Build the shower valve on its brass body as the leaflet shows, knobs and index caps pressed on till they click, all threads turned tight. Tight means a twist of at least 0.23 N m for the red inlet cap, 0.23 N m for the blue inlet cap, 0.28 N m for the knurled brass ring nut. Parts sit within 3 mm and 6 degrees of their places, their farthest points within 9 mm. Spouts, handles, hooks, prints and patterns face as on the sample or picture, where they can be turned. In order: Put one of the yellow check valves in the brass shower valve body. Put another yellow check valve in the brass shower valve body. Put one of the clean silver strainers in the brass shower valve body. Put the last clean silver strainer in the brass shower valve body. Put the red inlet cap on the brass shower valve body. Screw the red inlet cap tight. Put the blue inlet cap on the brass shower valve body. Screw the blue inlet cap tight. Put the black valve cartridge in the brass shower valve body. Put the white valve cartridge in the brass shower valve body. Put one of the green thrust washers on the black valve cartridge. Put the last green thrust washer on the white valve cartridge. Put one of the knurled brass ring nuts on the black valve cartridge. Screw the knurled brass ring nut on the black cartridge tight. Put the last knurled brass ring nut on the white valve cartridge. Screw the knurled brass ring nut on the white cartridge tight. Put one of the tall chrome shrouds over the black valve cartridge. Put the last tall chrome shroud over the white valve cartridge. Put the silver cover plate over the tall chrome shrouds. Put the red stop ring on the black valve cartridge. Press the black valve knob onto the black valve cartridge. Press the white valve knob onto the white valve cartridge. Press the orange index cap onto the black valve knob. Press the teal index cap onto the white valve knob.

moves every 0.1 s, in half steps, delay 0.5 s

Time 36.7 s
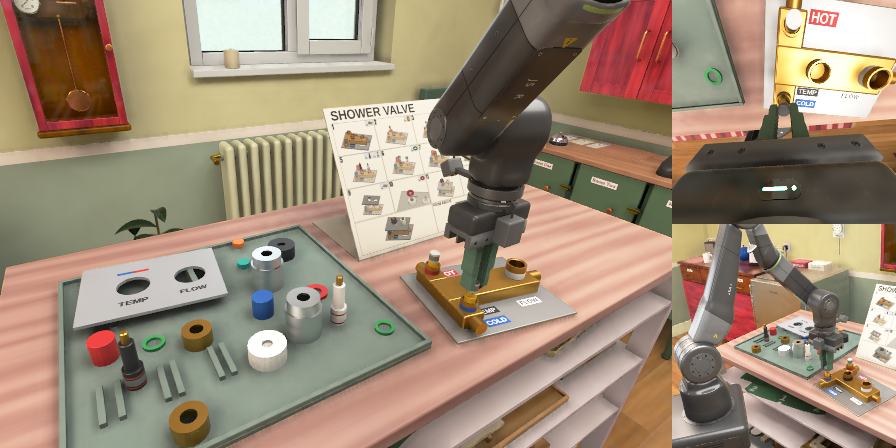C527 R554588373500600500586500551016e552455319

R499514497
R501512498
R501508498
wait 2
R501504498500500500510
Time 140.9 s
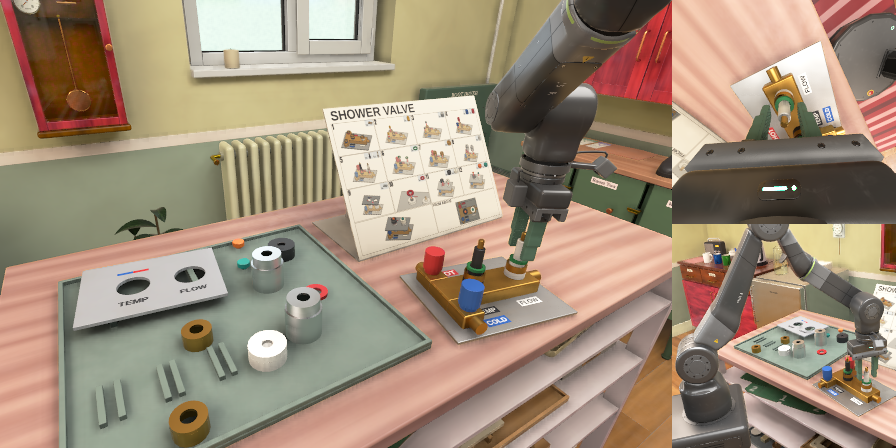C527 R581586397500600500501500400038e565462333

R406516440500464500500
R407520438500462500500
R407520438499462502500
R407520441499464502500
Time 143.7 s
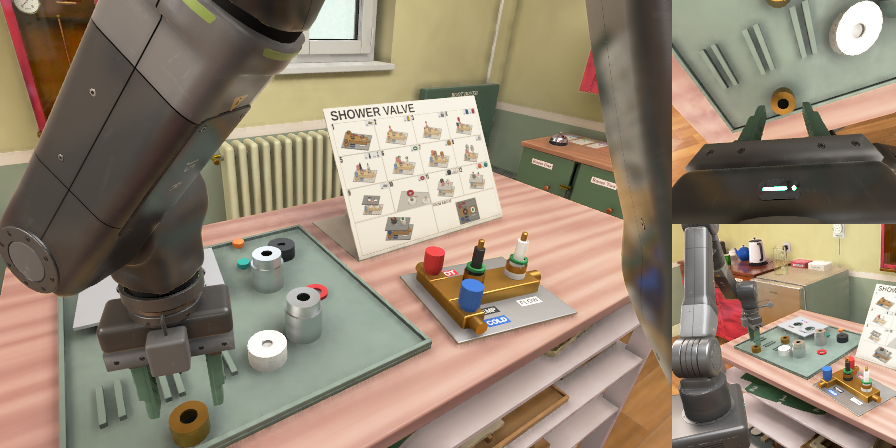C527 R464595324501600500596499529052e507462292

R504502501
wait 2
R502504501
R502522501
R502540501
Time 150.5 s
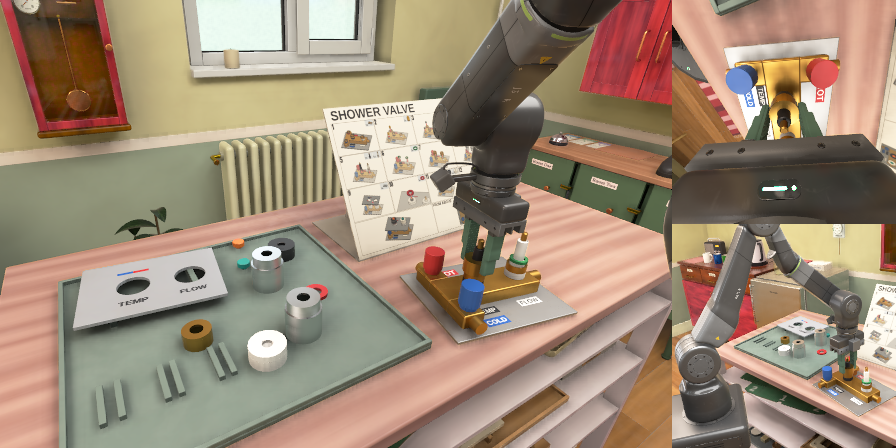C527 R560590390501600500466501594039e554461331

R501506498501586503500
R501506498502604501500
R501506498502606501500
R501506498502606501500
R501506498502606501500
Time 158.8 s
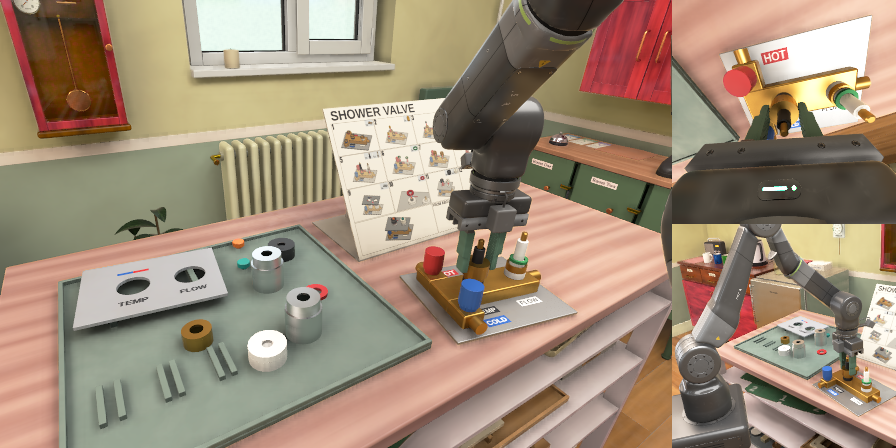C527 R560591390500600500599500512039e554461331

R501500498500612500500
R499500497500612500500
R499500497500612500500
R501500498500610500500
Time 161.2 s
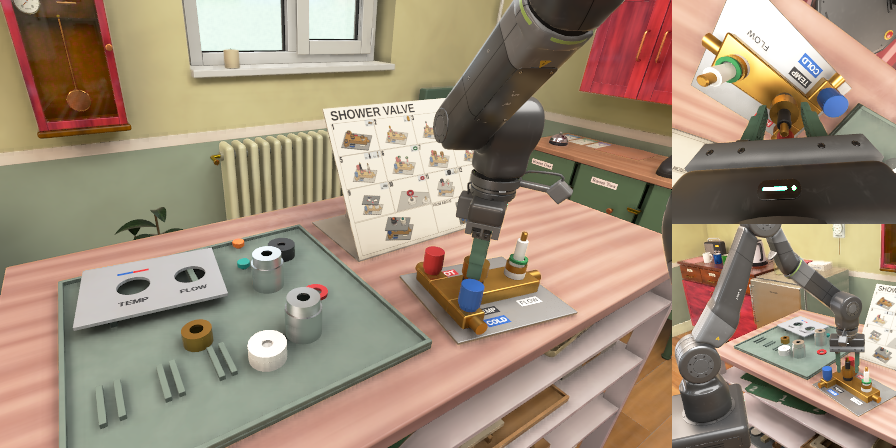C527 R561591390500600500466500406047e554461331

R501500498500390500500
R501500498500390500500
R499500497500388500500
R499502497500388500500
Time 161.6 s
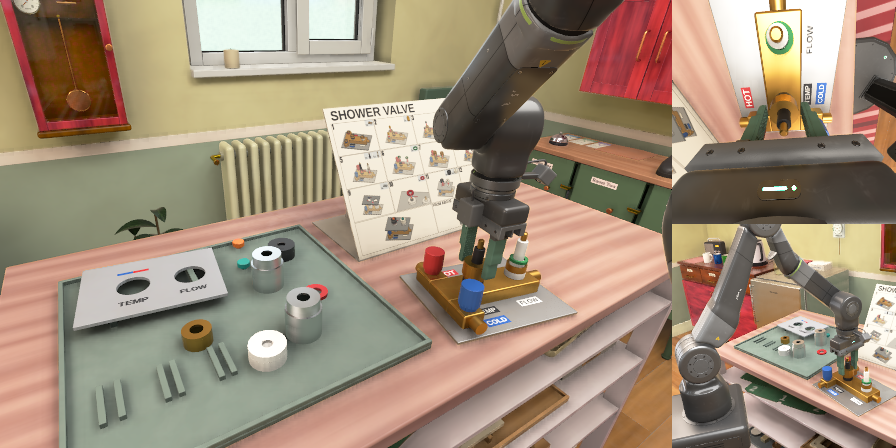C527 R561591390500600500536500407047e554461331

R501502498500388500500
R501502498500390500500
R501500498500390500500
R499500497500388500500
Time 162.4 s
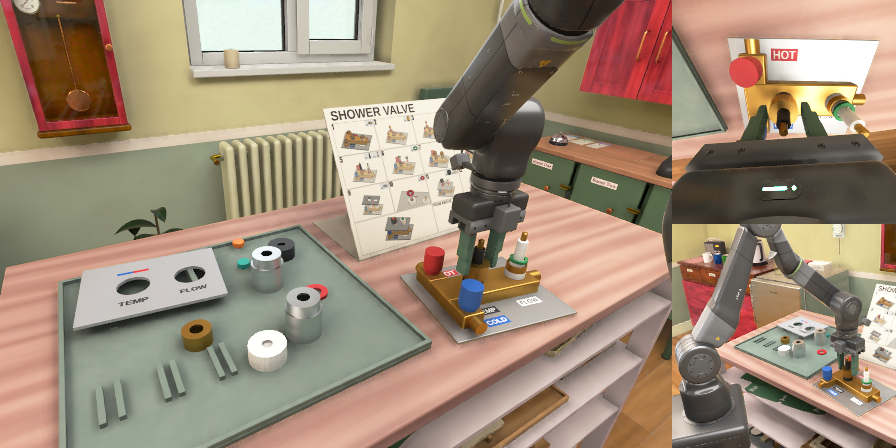C527 R561591390500600500590500543047e554461331

R499500497500388500500
R501500498500390500500
R501502498500390500500
R501502498500388500500
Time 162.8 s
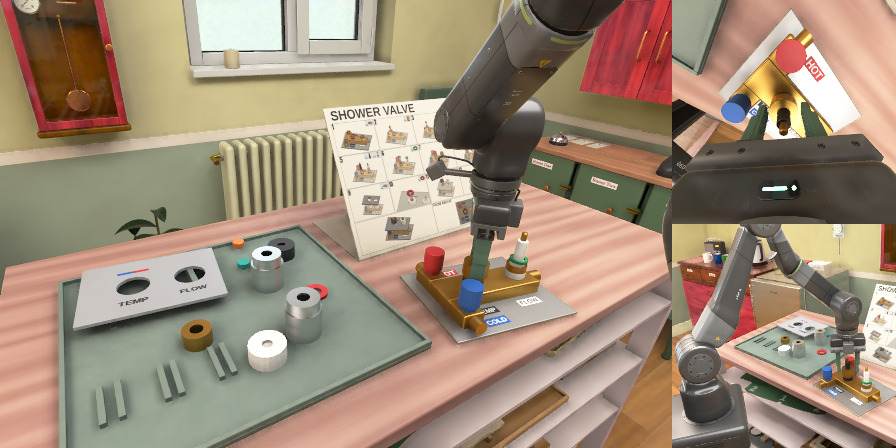C527 R561591390500600500520500598047e554461331

R499502497502388501500
R499500497502396501479
R501502498500434500500
hold
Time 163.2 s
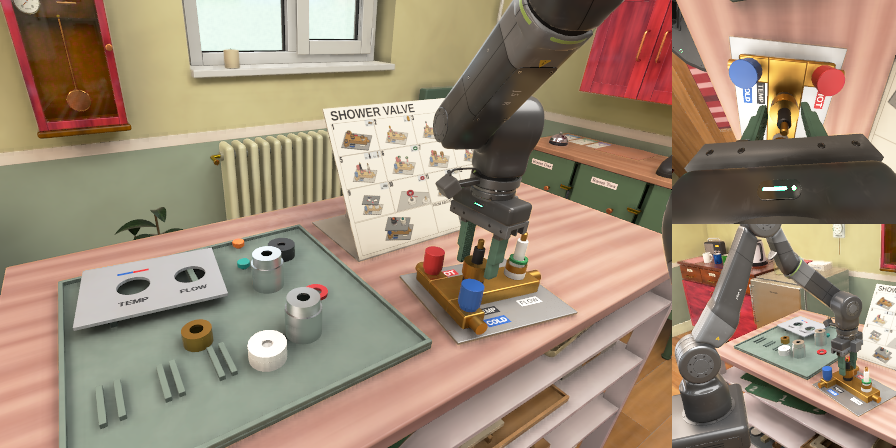C527 R561591390500600499442500581047e554461331

R500504500
hold
hold
hold
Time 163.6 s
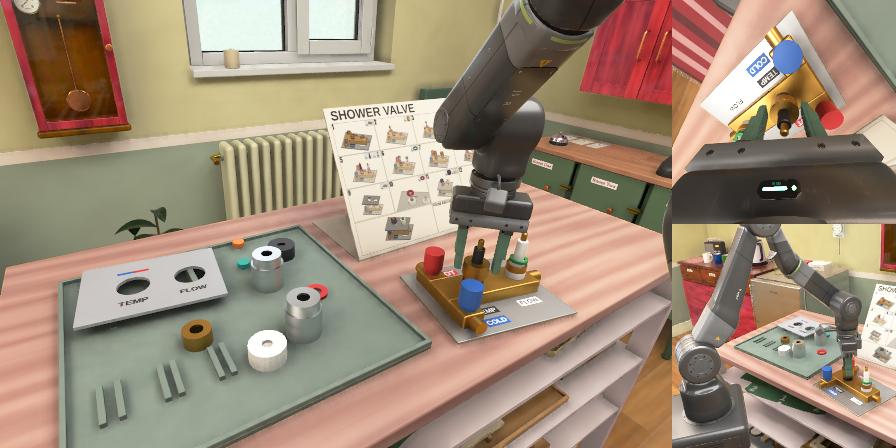C527 R561591389500600500403500524047e554461331

hold
R501502498500546500500
R501502498500590500500
R501502498500610500500
R501502498500610500500
R501502498500610500500
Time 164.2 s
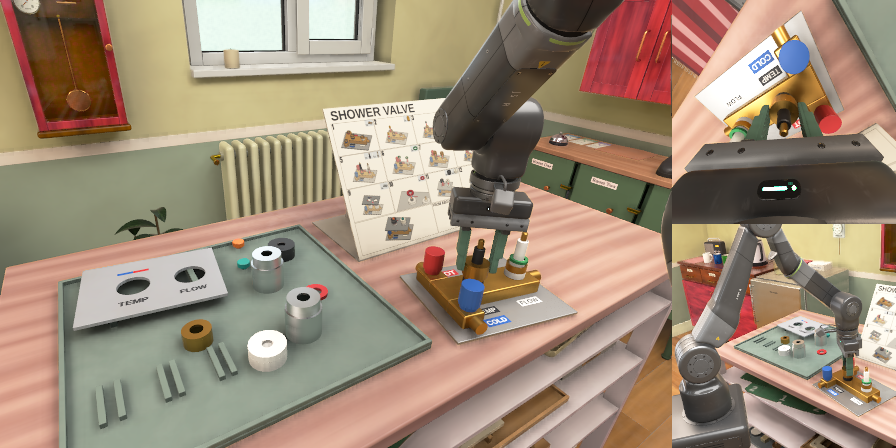C527 R561591390500600500401500514039e554462332

R501502498500612500500
R501502498500612500500
R501502498500612500500
R501502498500612500500
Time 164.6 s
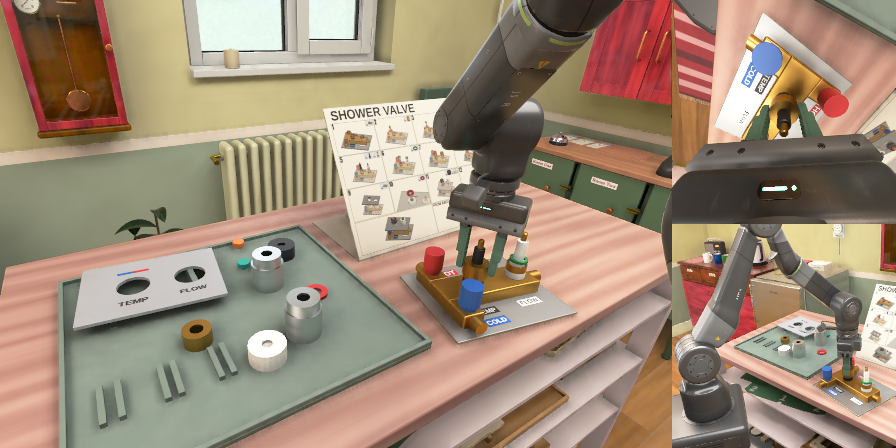C527 R561592390500600500422500562039e554462332

R501502498500610500500
R501500498500610500500
R501500498500612500500
R501500498500612500500
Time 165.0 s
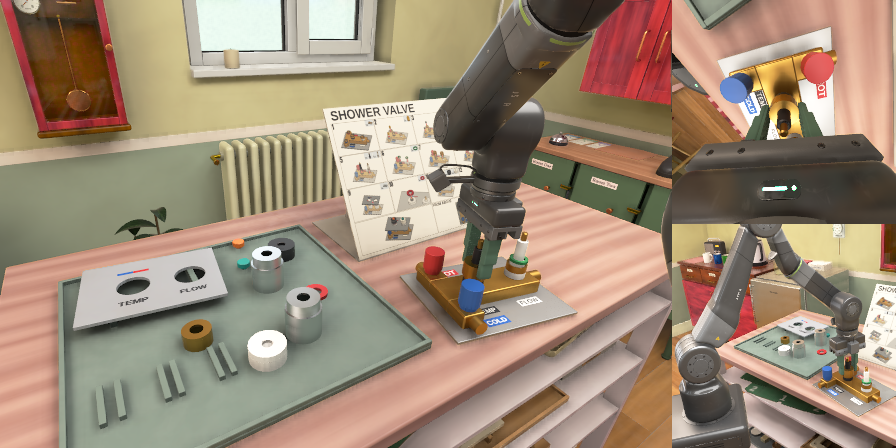C527 R561592390500600500492500600039e554462332

R501500498500612500500
R501500498500610500500
R501500498500610500500
R501500498500612500500
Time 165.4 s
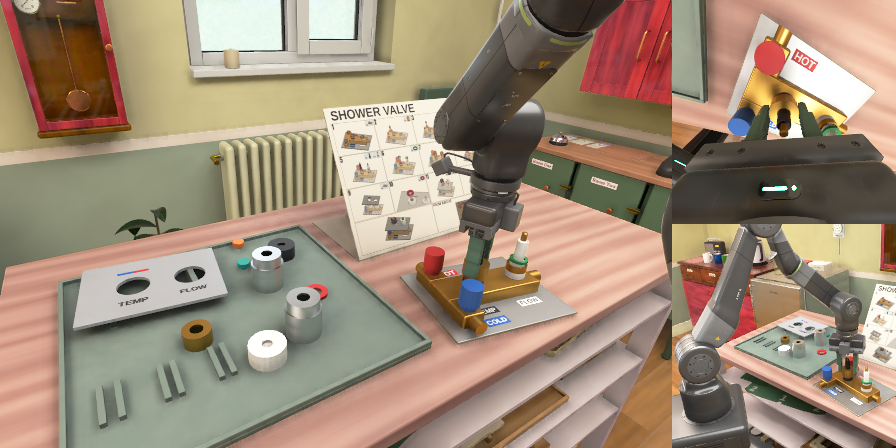C527 R561592390500600500567500574039e554462331

R501500498500612500500
R501500498500612500500
R501500498500612500500
R501500498500610500500
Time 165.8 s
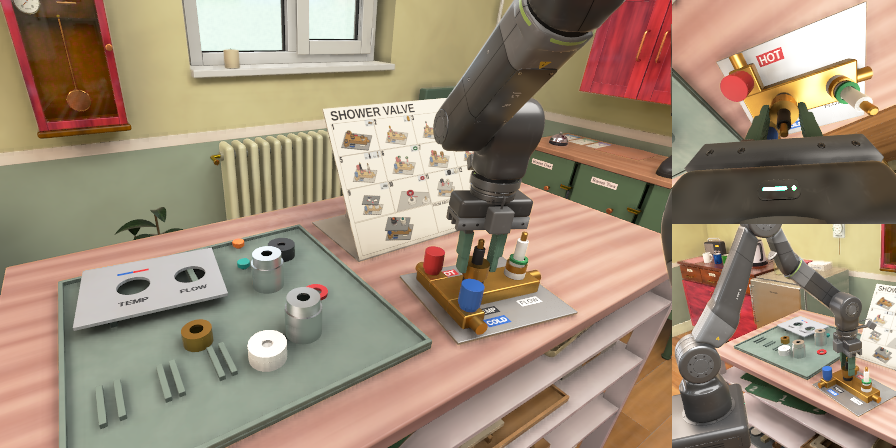C527 R561592390500600500600500501039e554462331

R501500498500610500500
R501500498500612500500
R501500498500612500500
R501500498500612500500
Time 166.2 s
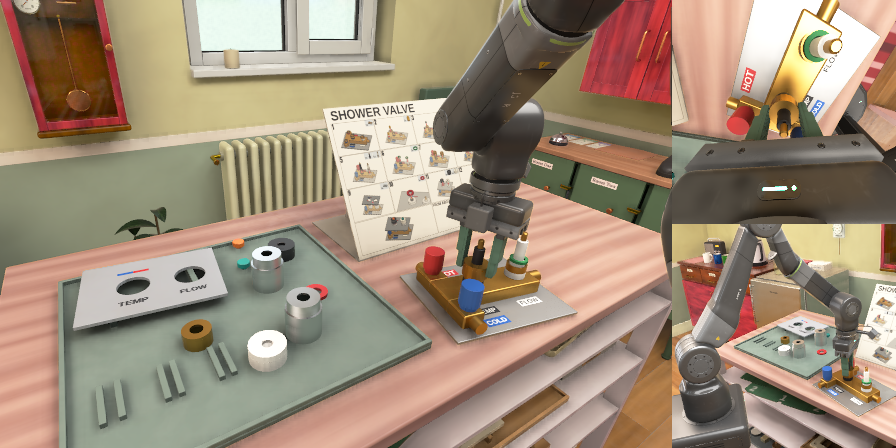C527 R560592390500600500568500427039e554462331

R501500498500612500500
R501498498500610500500
R501498498500602500510
R501498498500566500508
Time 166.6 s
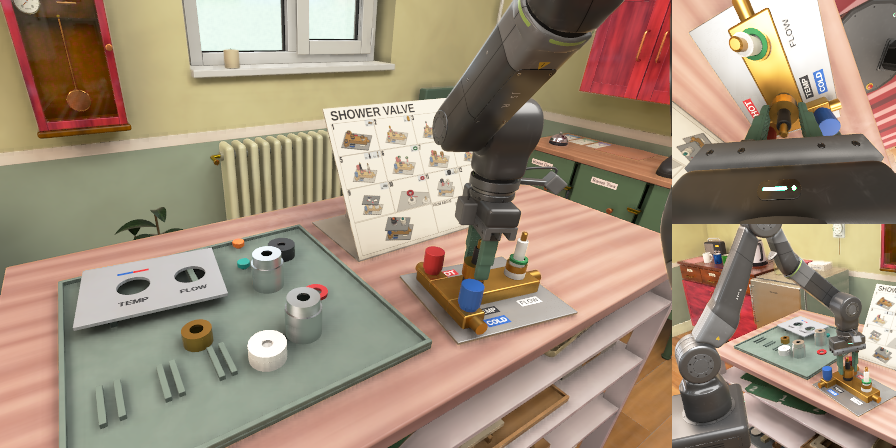C527 R560592390500600500504500400039e554462332

hold
R501498498500504500500
hold
hold
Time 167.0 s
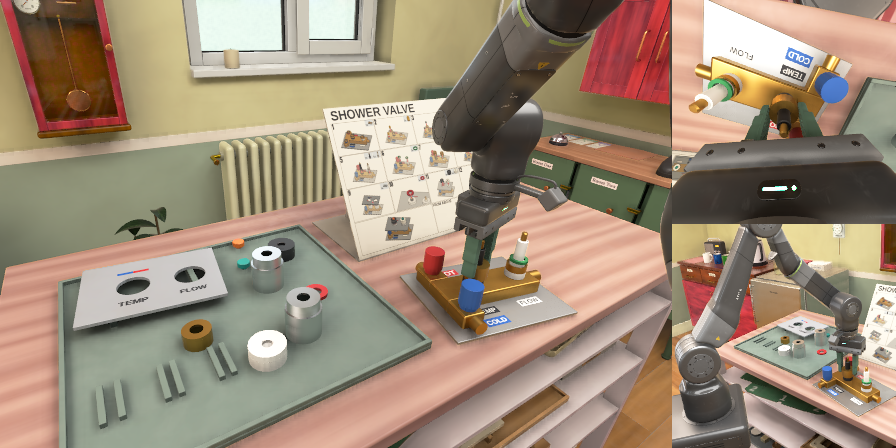C527 R560592390500600500422500437039e554462332

R499502497500492500500
R499502497500454500500
R501502498500414500500
R501502498500392500500
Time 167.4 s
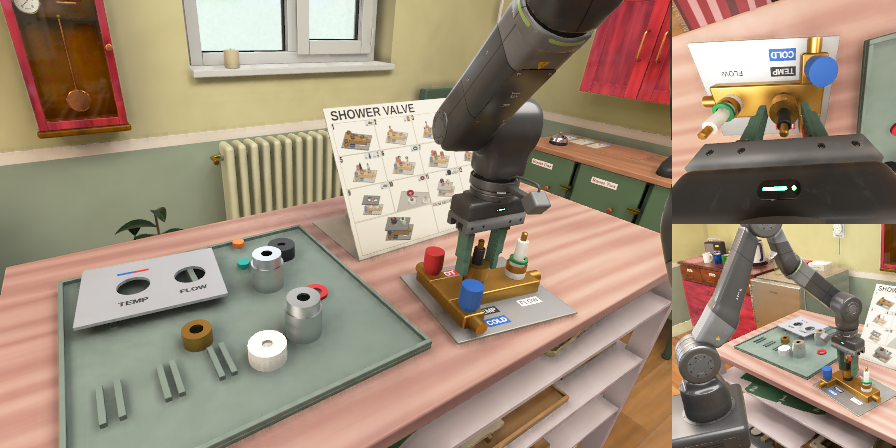C527 R561592390500600500407500462047e554462331

R501502498500388500500
R499500497500388500500
R499500497500390500500
R501500498500390500500
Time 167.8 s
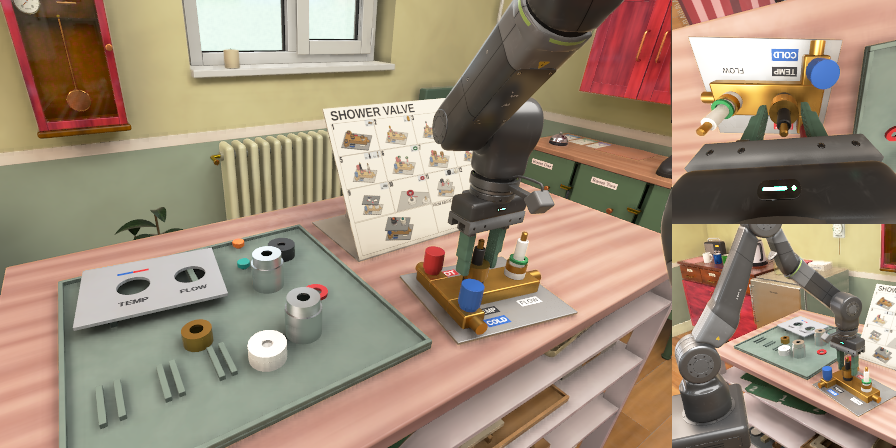C527 R560592390500600500413500450047e554462331

R501502498500388500500
R501502498500388500500
R501502498500390500500
R501500498500390500500
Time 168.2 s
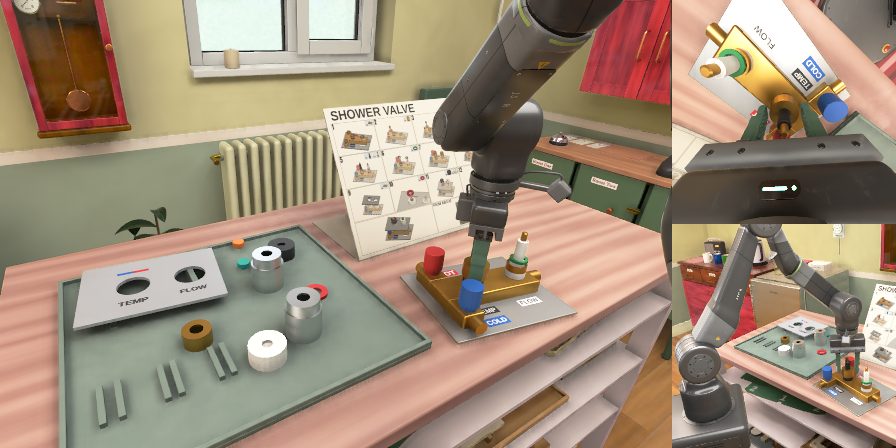C527 R561592390501600500477500403047e554462331

R499500497500388500500
R499500497500388500500
R501502498500390500500
R501502498500390500500
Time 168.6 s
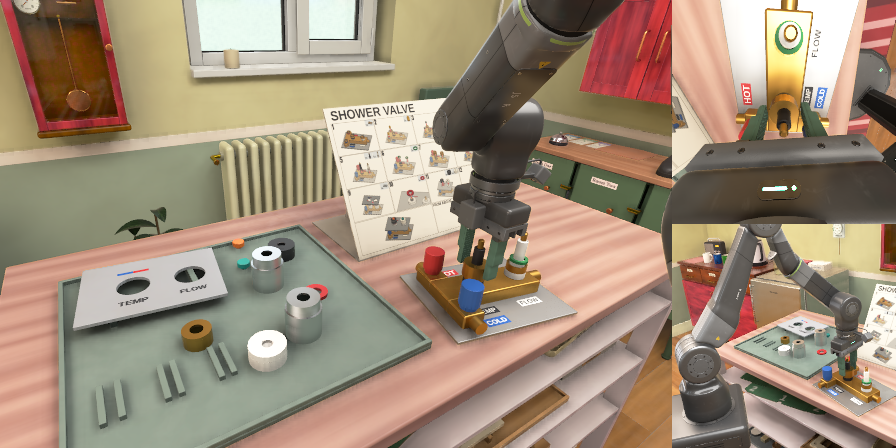C527 R561592390500600500555500417047e554462331

R501502498500388500500
R499500497500388500500
R501500498500390500500
R500500500500390500500
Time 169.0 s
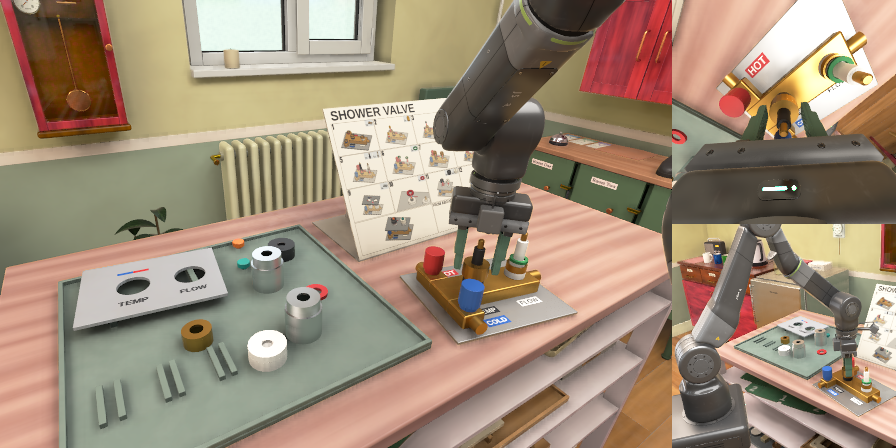C527 R560592390500600500599500484047e554461331

R501502498501388498500
R499502497501388498500
R499500497500388500500
R501500498500390500500
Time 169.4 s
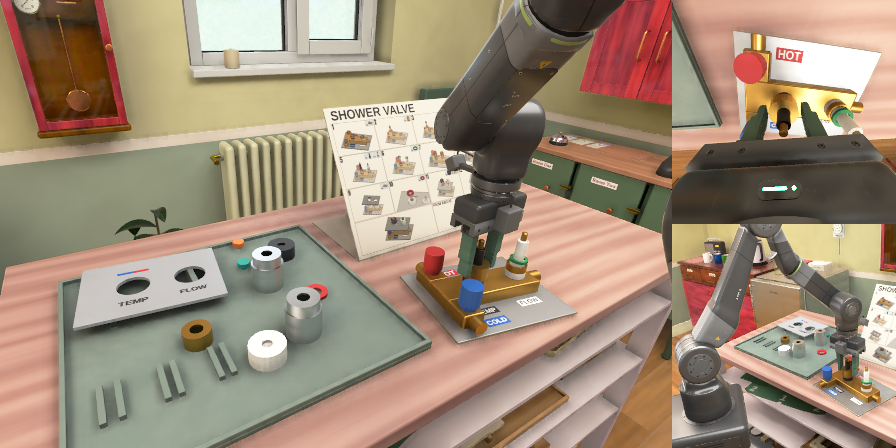C527 R561592390500600500579500561047e554462331

R501502498500390500500
R501502498500388500500
R501500498500388500500
R501500498500390500500
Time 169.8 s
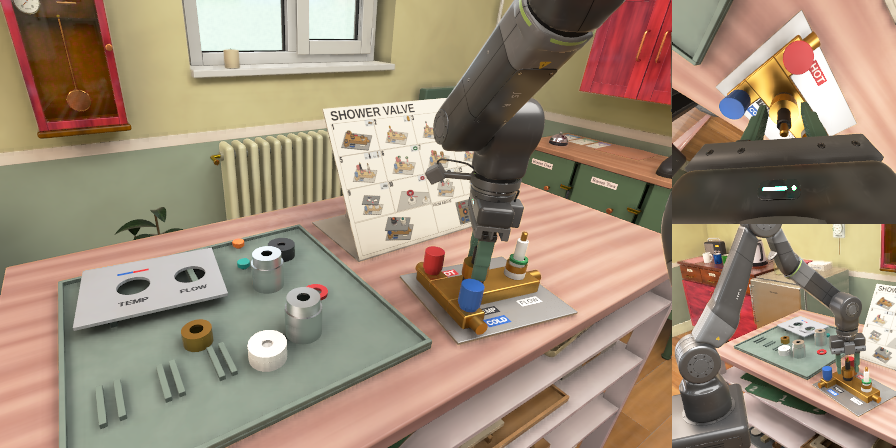C527 R561592390500600500509500600047e554462331

R499502497500396500479
R498504499500434500500
hold
R501502498
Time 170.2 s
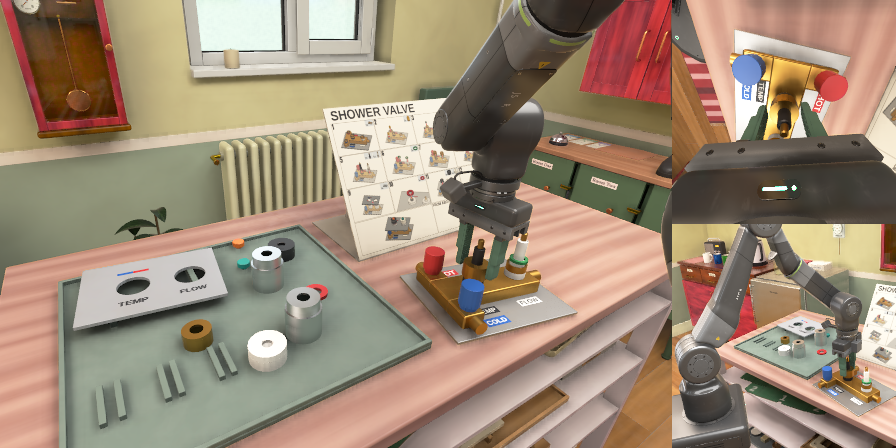C527 R561592390500600500441500581047e554462332

R501502498502500501500
hold
hold
hold
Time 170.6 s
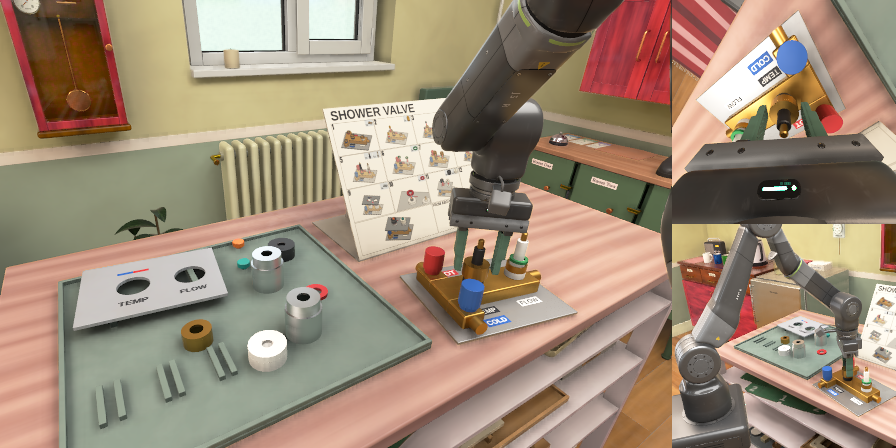C527 R560592390500600500401500515044e554462332

hold
R501502498500546500500
R501502498500592500500
R501502498502610501500
R501502498502610501500
R501502498502610501500
R501502498502612501500
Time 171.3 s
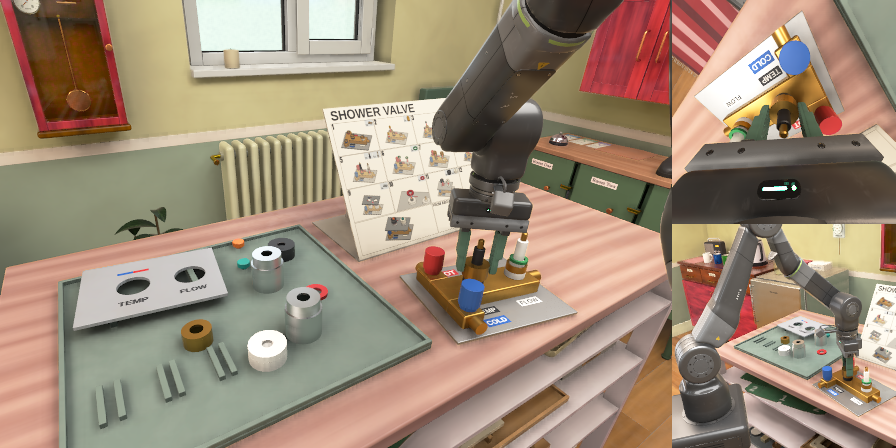C527 R560592390500600500401501517040e554462332

R501502498502612501500
R501502498500606500500
R501502498500580500500
R501502498500554500500
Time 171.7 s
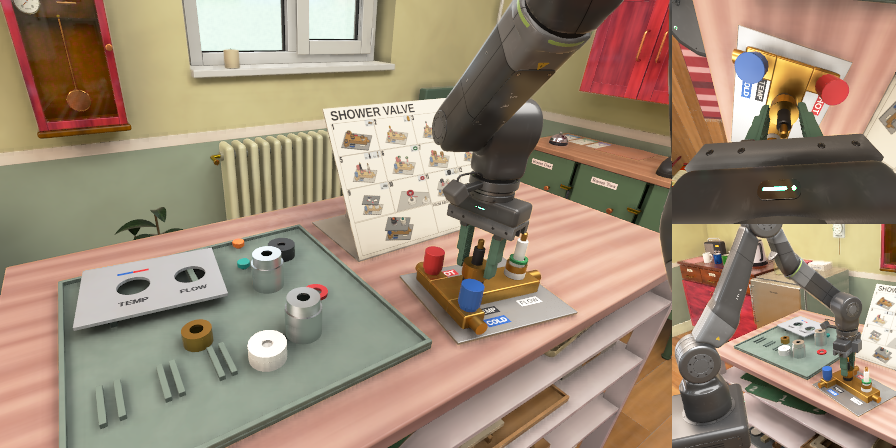C527 R560592390500600499444501583040e554462332

R501502498500540500500
R501502498500536500500
R501502498501536498500
R501502498501542498500
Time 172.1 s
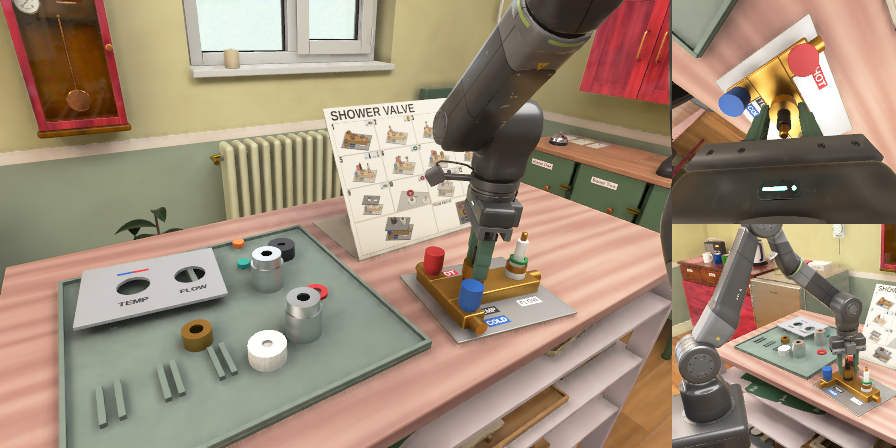C527 R560592390500600500518501598040e554462332

R501502498500568500500
R501502498500590500500
R501500498500576500500
R501500498500552500500
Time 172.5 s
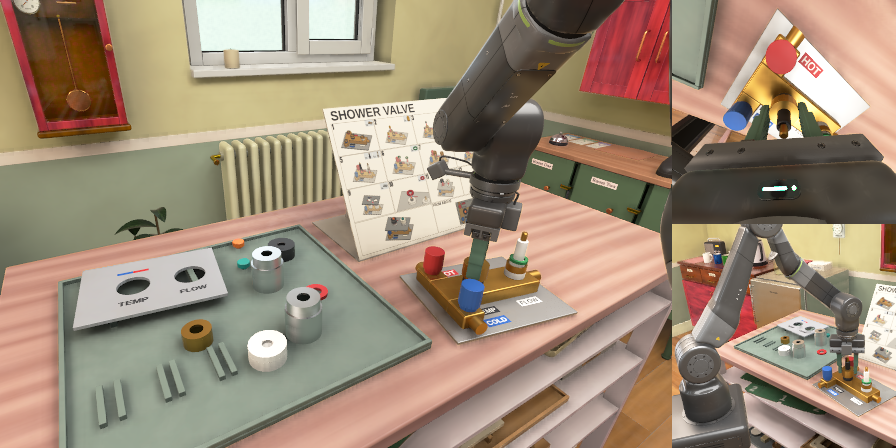C527 R560592390500600500547501588040e554462332

R501500498501540498500
R501500498501538498500
R501500498500536500500
R501500498500540500500
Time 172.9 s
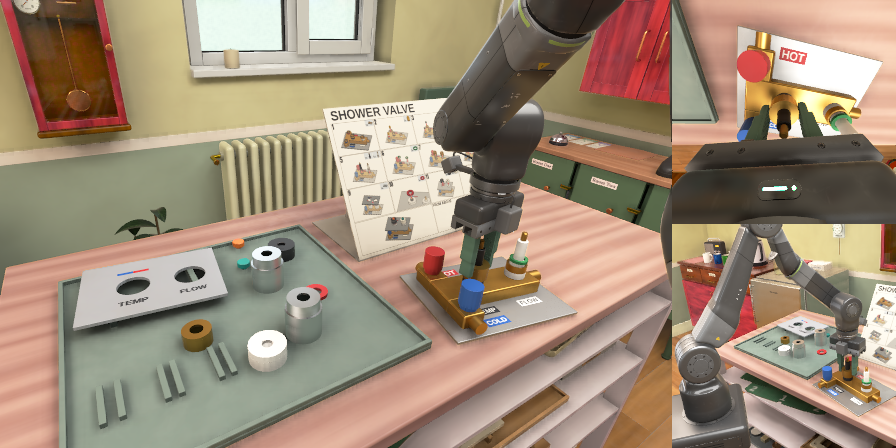C527 R560592390500600500585500553039e554462332

R501500498500566500500
R501500498500594500500
R501500498500608500500
R501500498500612500500
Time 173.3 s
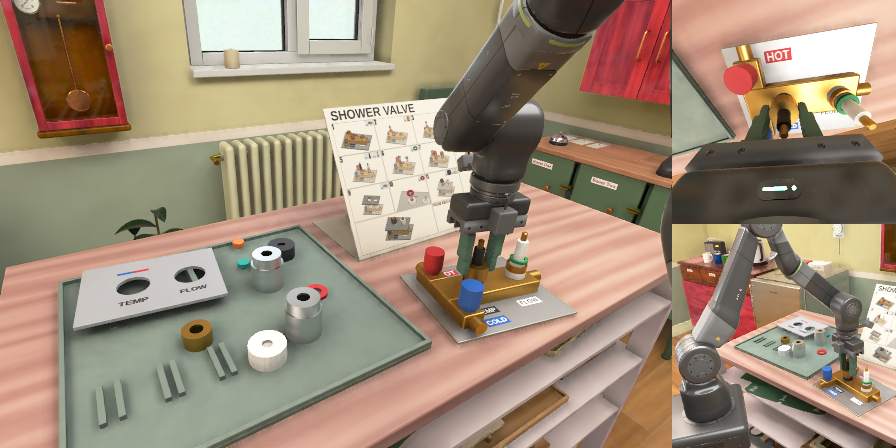C527 R560592390500600500597500525039e554462332

R501500498500612500500
R501500498500612500500
R501500498500612500500
R501500498500610500500
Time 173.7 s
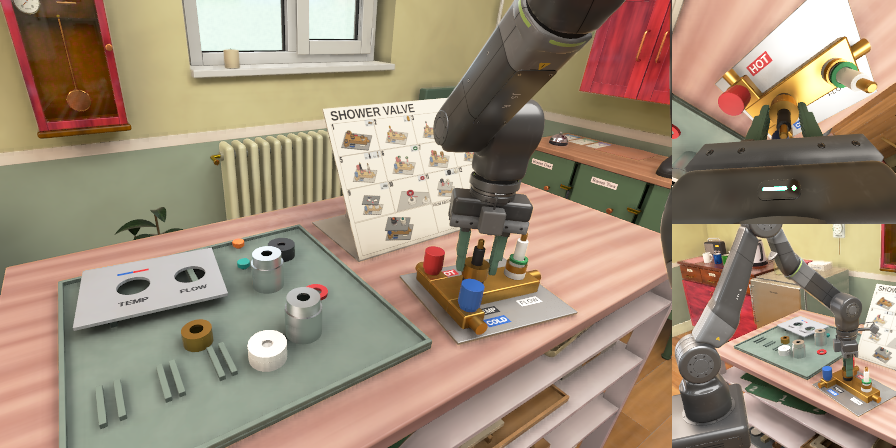C527 R560592390500600500596500471039e554462332

R501500498500610500500
R501500498500612500500
R501500498500612500500
R501500498500612500500
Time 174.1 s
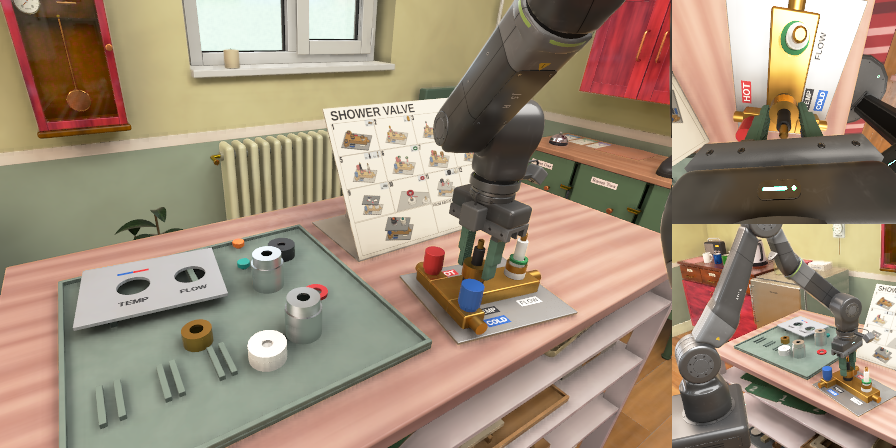C527 R561592390500600500543500410039e554462332

R501500498500612500500
R501500498500604500510
R501498498500564500508
R501498498500524500500
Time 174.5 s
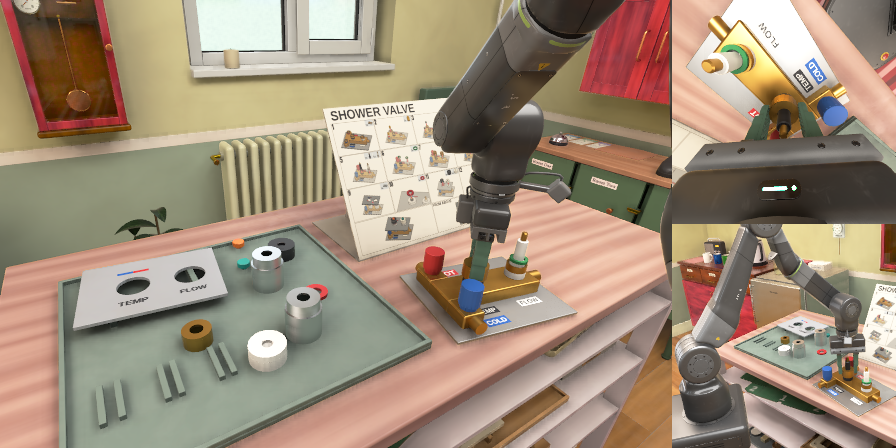C527 R561592390500600500464500407039e554462332

hold
hold
hold
hold
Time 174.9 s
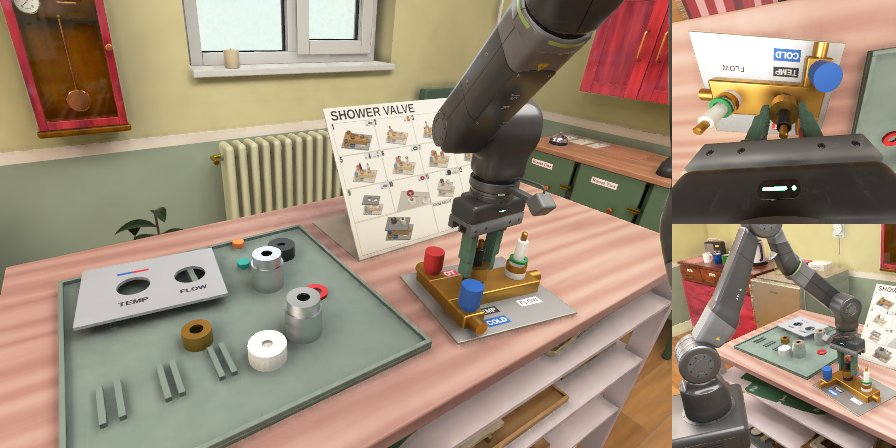C527 R561592390500600500409500458039e554462332

hold
R499502497500456500500
R499502497500412500500
R501502498500396500500
R501500498500394500500
R501500498500394500500
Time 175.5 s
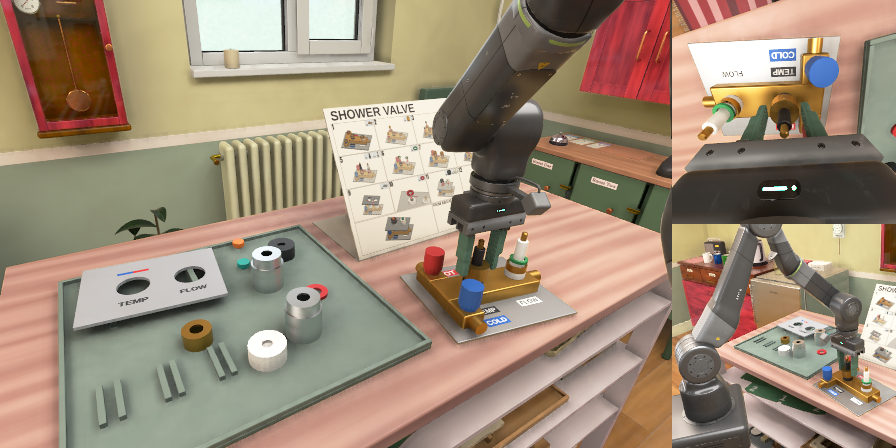C527 R561592390500600500407500462047e554462332

R501502498500394500500
R501502498499394502500
R499502497499394502500
R498500499500394500500
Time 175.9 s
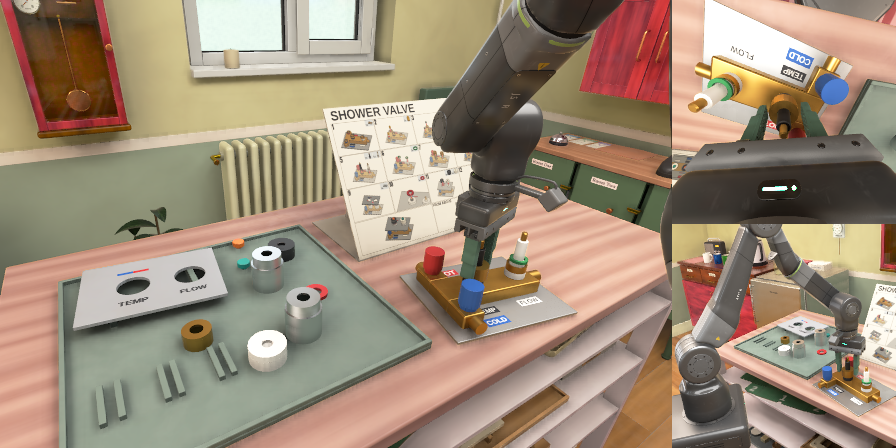C527 R561592390501600500438500422047e554462332

R500500500500394500500
R501500498500394500500
R501502498500394500500
R499500497500394500500
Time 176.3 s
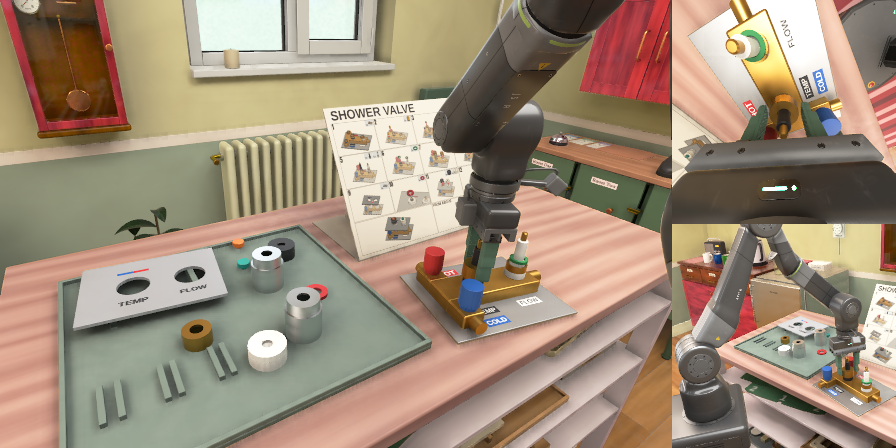C527 R561592390500600500511500401047e554462332

R501500498500394500500
R501502498500394500500
R501502498500402500479
R499502497500438500500
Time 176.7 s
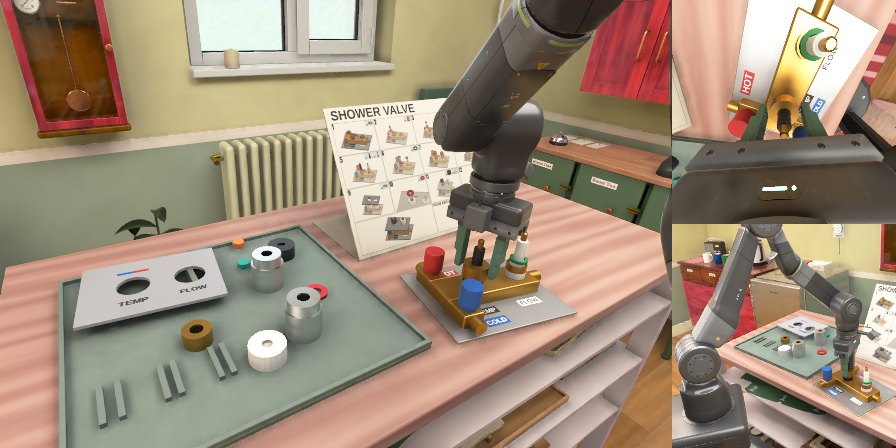C527 R561592390500600500578500438047e554462332

R499504497502476501500
hold
R501502498500500500500
hold
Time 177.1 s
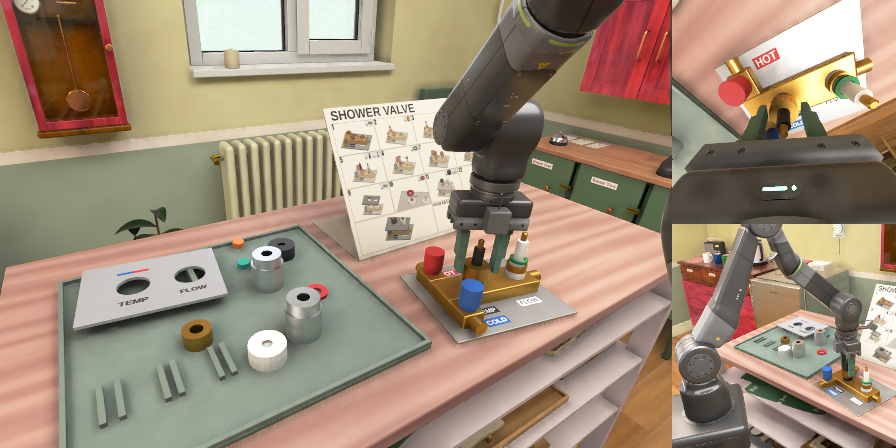C527 R561592390500600500599500511047e554462332

hold
hold
hold
R501506498500518500500
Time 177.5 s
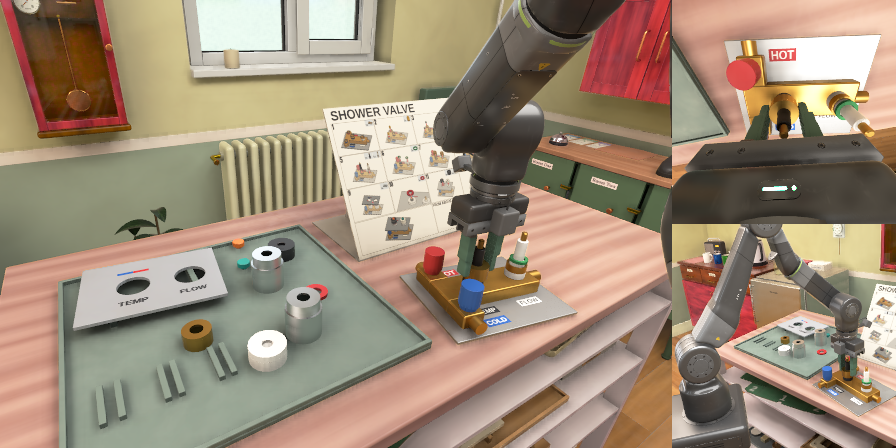C527 R560592390500600500592500539040e554462332

R501510498500536500500
R501510498500552500500
R501510498500564500500
R501510498500570500500
R501510498500570500500
R501510498500572500500
R501510498500572500500
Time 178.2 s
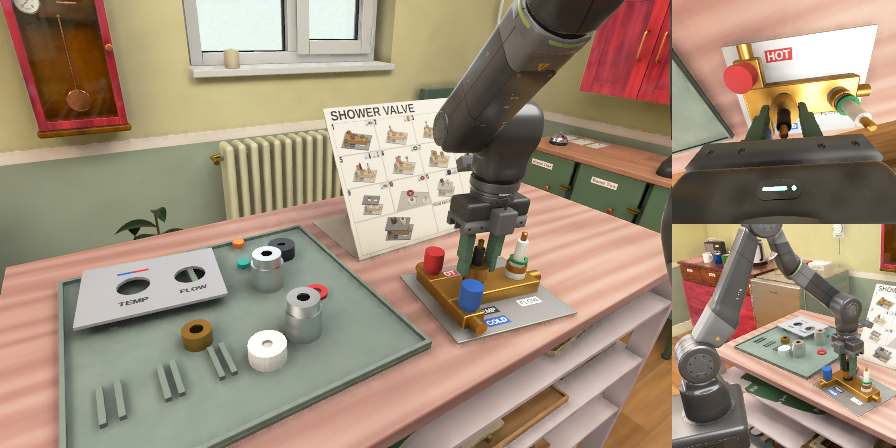C527 R560592390500600500596500527040e554462332

R501510498500572500500
R501510498500570500500
R501510498500572500500
R500502500500488500500
